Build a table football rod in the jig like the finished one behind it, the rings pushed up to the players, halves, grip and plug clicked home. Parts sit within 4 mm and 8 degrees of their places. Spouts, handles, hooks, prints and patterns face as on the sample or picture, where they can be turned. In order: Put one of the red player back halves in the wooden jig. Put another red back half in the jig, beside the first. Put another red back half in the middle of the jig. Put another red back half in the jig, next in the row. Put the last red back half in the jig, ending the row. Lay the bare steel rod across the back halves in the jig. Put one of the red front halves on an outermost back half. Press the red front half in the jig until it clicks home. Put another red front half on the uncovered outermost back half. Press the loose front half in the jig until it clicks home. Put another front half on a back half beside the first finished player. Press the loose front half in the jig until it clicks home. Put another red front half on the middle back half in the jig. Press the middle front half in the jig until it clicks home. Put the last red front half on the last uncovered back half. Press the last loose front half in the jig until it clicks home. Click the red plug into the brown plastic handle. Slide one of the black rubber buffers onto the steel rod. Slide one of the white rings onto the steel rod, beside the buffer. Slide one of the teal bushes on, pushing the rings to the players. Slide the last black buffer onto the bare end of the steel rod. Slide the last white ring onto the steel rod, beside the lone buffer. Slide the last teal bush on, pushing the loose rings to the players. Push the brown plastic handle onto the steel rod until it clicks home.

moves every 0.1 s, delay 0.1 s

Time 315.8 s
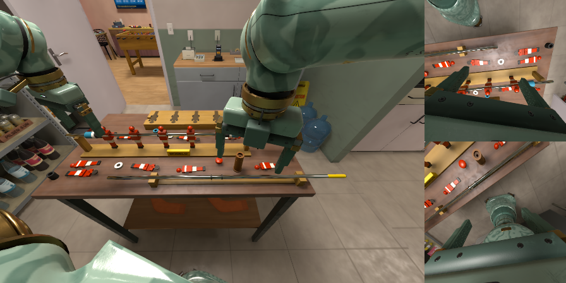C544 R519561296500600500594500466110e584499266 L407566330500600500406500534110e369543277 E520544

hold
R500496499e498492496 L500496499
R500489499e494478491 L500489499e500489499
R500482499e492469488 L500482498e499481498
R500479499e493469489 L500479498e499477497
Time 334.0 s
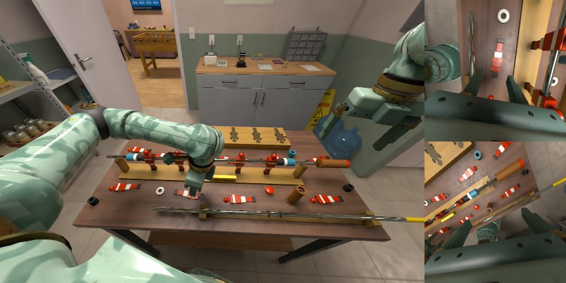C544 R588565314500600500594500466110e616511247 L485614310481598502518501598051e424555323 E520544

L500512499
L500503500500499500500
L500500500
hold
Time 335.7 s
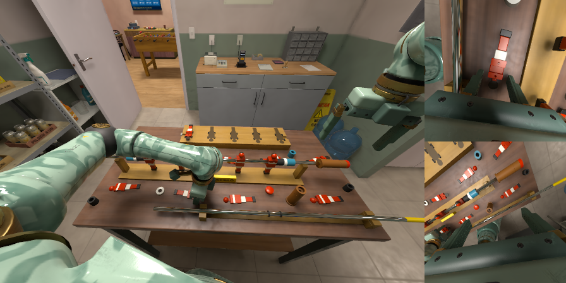C544 R588565314500600500594500466110e616511247 L485631311482598502513500599051e424568320 E520544

L500499500
hold
hold
hold
L500491500500501499500e498498500
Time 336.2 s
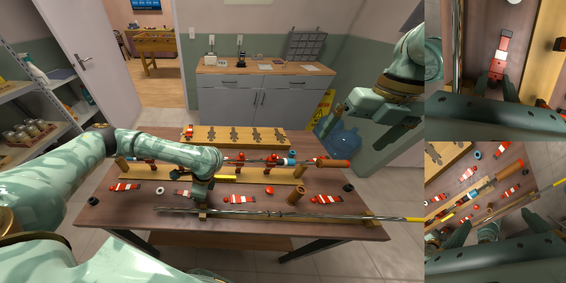C544 R588565314500600500594500466110e616511247 L485631311482598502512500599030e424568320 E520544

L500480500500503499500e498491503
L499467500500507500500e498479507
L500457500499510500500e499472508
L500451500499513499500
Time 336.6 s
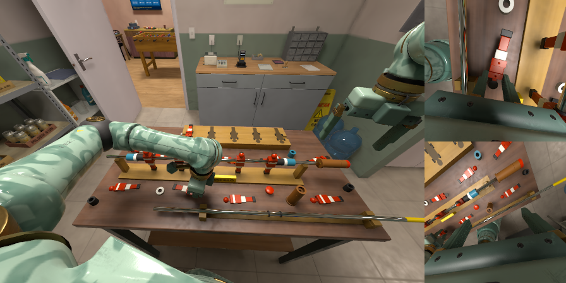C544 R588565314500600500594500466110e616511247 L485620311483599503520500598030e423563321 E520544

L500448501499515499500
L500447504499516499500
L501449509499517500500
L504456520499517500500
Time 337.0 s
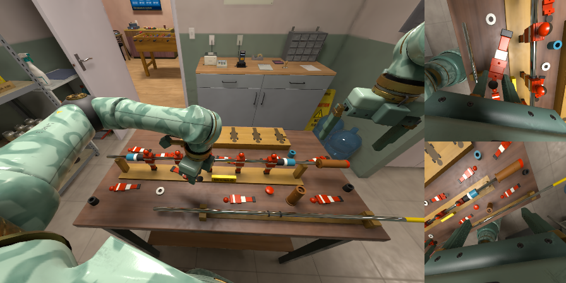C544 R588565314500600500594500466110e616511248 L485598313487599505541501591030e422549324 E520544

L506465531499518499500e500488501
L507477542500518499500e503501501
L508487549501516499500e505508501
L509493552501515499500e511512502
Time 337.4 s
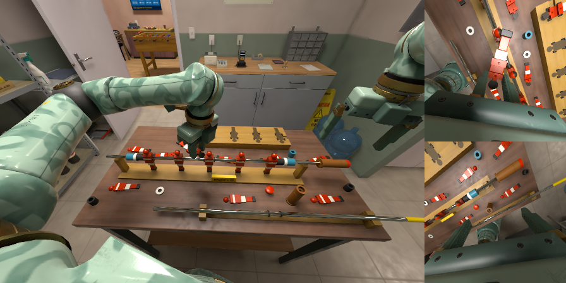C544 R588564314500600500594500466110e616511247 L488585327489599507564502577030e422542324 E520544

L509496552501515499500
L509498553501515500500
L509497554502515500500e521508503
L509497554502515499500e523508502
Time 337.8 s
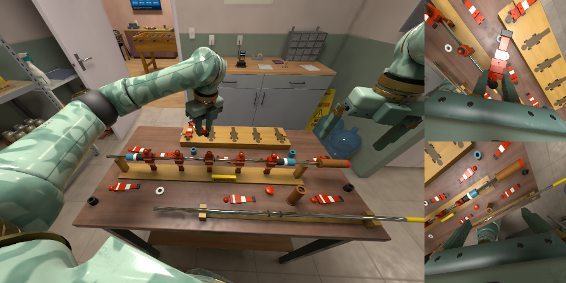C544 R588565314500600500594500466110e616511247 L492583350492599509579501561030e428546325 E520544

L509497554502515499500e528513501
L508501552503516500500e534515501
L508508550503517500500e536515499
L507519543503518500500
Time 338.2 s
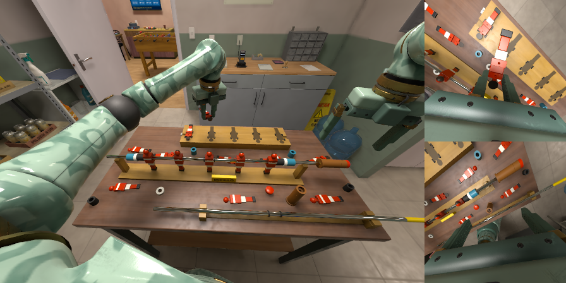C544 R588565314500600500594500466110e616511247 L495582372495599512591500540030e441550326 E520544

L505530532503518501500
L503541520503517501500
L502549510503516500500
L501551504503515500500
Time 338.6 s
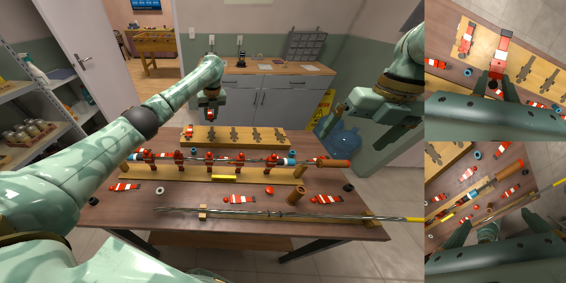C544 R588565314500600500594500466110e616511247 L497596384498599514599500516030e452557324 E520544

L500547501503513500500
L500537500502510500500
L500525499502507501500
L500512499
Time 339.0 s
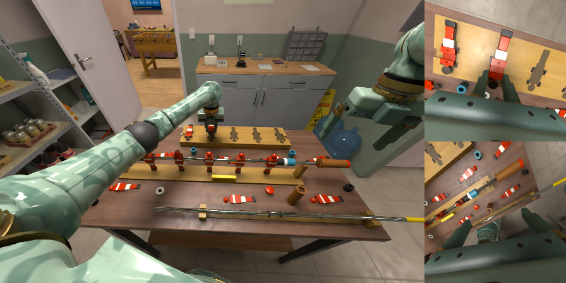C544 R588565314500600500594500466110e616511247 L498614385500598517600500498030e450567322 E520544

L500504500500501500500
hold
hold
L500499499
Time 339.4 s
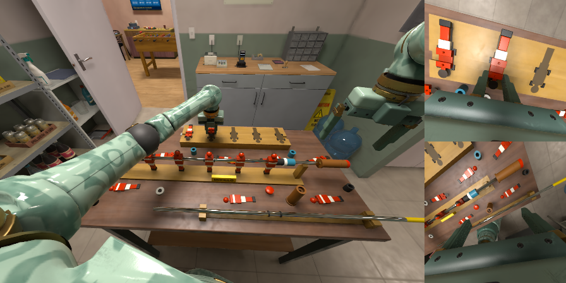C544 R588565314500600500594500466110e616511247 L498616385501598518600500496030e450569321 E520544

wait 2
L500502498501499500500
L500504496502497499500
L499505496
L499505498501498499500
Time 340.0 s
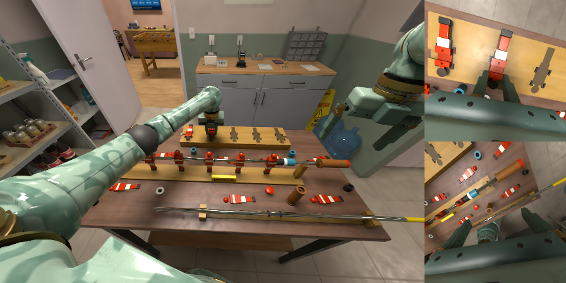C544 R588565314500600500594500466110e616511247 L498617384501598519600500498030e449570321 E520544

L500504499
L500503499
hold
hold
